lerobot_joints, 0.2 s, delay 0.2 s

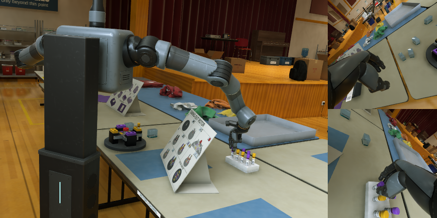R joints 30 77 -61 68 129 -28 -55, 526 -538 888, 0 0 -100, 93 37 0, 19, tips 17 29 124, 25 65 125, 6 64 125, -13 40 66. L joints 17 68 -17 104 73 -59 -4, 591 361 1089, 0 0 -100, -89 46 0, 39, tips 17 -19 124, 26 -74 125, 6 -75 124, -13 -40 66. Torso joints 816. Base. Camera -1066 -732 1425, 91 34 -23, 37 -93 8
{"right_j1.pos": 29.9, "right_j2.pos": 76.5, "right_j3.pos": -60.8, "right_j4.pos": 67.7, "right_j5.pos": 129.0, "right_j6.pos": -28.2, "right_j7.pos": -55.1, "right_grip.pos": 20, "right_thumb_x.pos": 17.0, "right_thumb_y.pos": 28.9, "right_thumb_z.pos": 123.8, "right_index_x.pos": 25.1, "right_index_y.pos": 65.1, "right_index_z.pos": 125.0, "right_middle_x.pos": 5.6, "right_middle_y.pos": 64.4, "right_middle_z.pos": 124.8, "right_ring_x.pos": -13.1, "right_ring_y.pos": 40.2, "right_ring_z.pos": 66.2, "left_j1.pos": 17.2, "left_j2.pos": 68.5, "left_j3.pos": -16.5, "left_j4.pos": 104.1, "left_j5.pos": 73.3, "left_j6.pos": -58.8, "left_j7.pos": -3.7, "left_grip.pos": 40, "left_thumb_x.pos": 16.7, "left_thumb_y.pos": -19.2, "left_thumb_z.pos": 123.5, "left_index_x.pos": 26.0, "left_index_y.pos": -74.5, "left_index_z.pos": 124.8, "left_middle_x.pos": 5.6, "left_middle_y.pos": -74.6, "left_middle_z.pos": 124.4, "left_ring_x.pos": -13.1, "left_ring_y.pos": -40.1, "left_ring_z.pos": 66.2, "t1.pos": 815.9, "forward.pos": 0.0, "left.pos": 0.0, "turn_left.pos": 0.0}

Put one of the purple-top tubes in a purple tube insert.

{"right_j1.pos": 29.8, "right_j2.pos": 76.1, "right_j3.pos": -60.6, "right_j4.pos": 67.2, "right_j5.pos": 128.9, "right_j6.pos": -28.1, "right_j7.pos": -55.4, "right_grip.pos": 20, "right_thumb_x.pos": 17.1, "right_thumb_y.pos": 28.7, "right_thumb_z.pos": 123.8, "right_index_x.pos": 24.8, "right_index_y.pos": 65.1, "right_index_z.pos": 125.0, "right_middle_x.pos": 5.6, "right_middle_y.pos": 65.3, "right_middle_z.pos": 124.8, "right_ring_x.pos": -13.2, "right_ring_y.pos": 40.0, "right_ring_z.pos": 66.1, "left_j1.pos": 17.3, "left_j2.pos": 68.5, "left_j3.pos": -16.6, "left_j4.pos": 104.1, "left_j5.pos": 73.3, "left_j6.pos": -58.9, "left_j7.pos": -3.7, "left_grip.pos": 41, "left_thumb_x.pos": 16.6, "left_thumb_y.pos": -19.4, "left_thumb_z.pos": 123.5, "left_index_x.pos": 25.9, "left_index_y.pos": -74.4, "left_index_z.pos": 124.8, "left_middle_x.pos": 5.6, "left_middle_y.pos": -75.2, "left_middle_z.pos": 124.4, "left_ring_x.pos": -13.4, "left_ring_y.pos": -40.9, "left_ring_z.pos": 65.5, "t1.pos": 815.9, "forward.pos": 0.0, "left.pos": 0.0, "turn_left.pos": 0.0}
